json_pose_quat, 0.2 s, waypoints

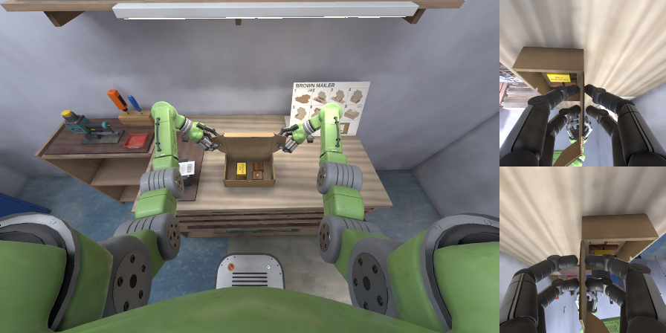R 634 -143 146, 3 67 -74, -100 2 -2, 8, tips 19 -13 130, 18 11 131, -18 11 131, -18 -13 130. L 630 160 158, 4 -67 -74, 100 4 2, 6, tips 19 9 147, 18 -13 146, -18 -10 147, -18 13 146. Base. Head 0 57. Camera 100 1 773, 55 0 -84, 0 -100 0
{"right": {"position": [0.634, -0.143, 0.146], "rotation": [0.264, -0.655, 0.665, 0.245], "gripper": 0.008, "thumb": [0.019, -0.013, 0.130], "index": [0.018, 0.011, 0.131], "middle": [-0.018, 0.011, 0.131], "ring": [-0.018, -0.013, 0.130]}, "left": {"position": [0.630, 0.160, 0.158], "rotation": [0.265, 0.648, 0.672, -0.243], "gripper": 0.006, "thumb": [0.019, 0.009, 0.147], "index": [0.018, -0.013, 0.146], "middle": [-0.018, -0.010, 0.147], "ring": [-0.018, 0.013, 0.146]}, "base": [0.000, 0.000, 0.000], "head": [0.002, 0.995]}

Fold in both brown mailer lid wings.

{"right": {"gripper": 0.000, "thumb": [0.019, -0.009, 0.130], "index": [0.018, 0.006, 0.131], "middle": [-0.018, 0.006, 0.131], "ring": [-0.018, -0.009, 0.130]}, "left": {"position": [0.630, 0.161, 0.158], "gripper": 0.002, "index": [0.018, -0.009, 0.146], "middle": [-0.018, -0.005, 0.147], "ring": [-0.018, 0.009, 0.146]}, "head": [0.001, 0.993]}
